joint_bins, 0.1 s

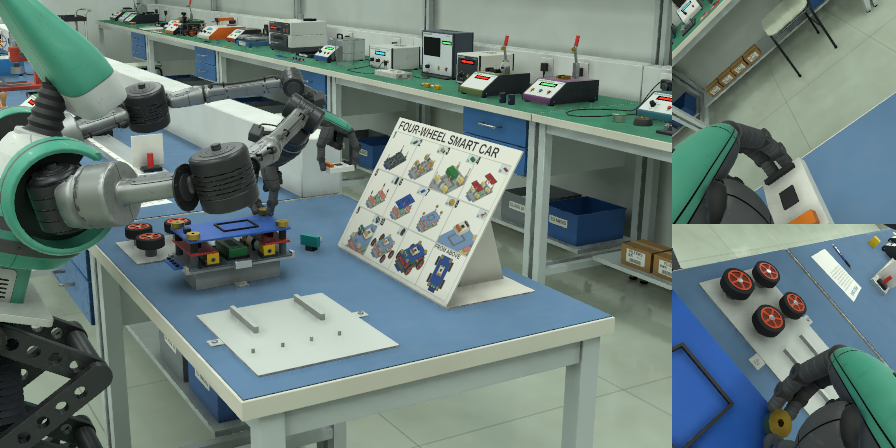R joints 122 48 -91 96 132 -80 -61, 500 -105 114, 0 -1 -100, -32 95 -1, 17, tips 14 31 124, 24 62 125, 6 63 125, -10 40 60, -21 40 55. L joints 122 15 -101 38 89 -63 25, 797 162 123, 0 1 -100, -100 -1 0, 59, tips 15 -10 125, 24 -84 125, 6 -84 125, -10 -43 56, -22 -42 51. Torso joints 113. Base. Camera -175 -1779 583, 43 86 -27, 89 -45 -1

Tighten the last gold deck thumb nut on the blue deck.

140 138 117 147 108 149 179 5 128 128 128 128 128 128 128 128 128 128 128 128 128 129 127 128 128 128 128 128 128 128 118 128 128 128 128 128 128 128 128 128 128 128 128 128 128 128 128 128 128 128
